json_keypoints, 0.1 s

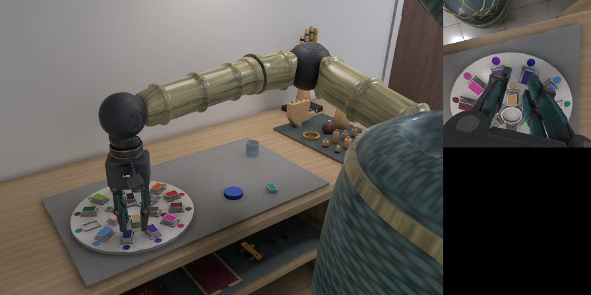R 538 267 68, 0 1 -100, 41 91 1, 30. Camera -166 452 578, 78 -44 -44, -49 -87 0
{"arm": {"points": [537.7, 266.0, 187.8, 527.9, 243.7, 67.6, 548.4, 289.6, 67.9]}}

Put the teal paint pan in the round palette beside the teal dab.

{"arm": {"points": [540.3, 220.1, 192.6, 530.9, 196.8, 72.4, 550.7, 244.7, 72.8]}}
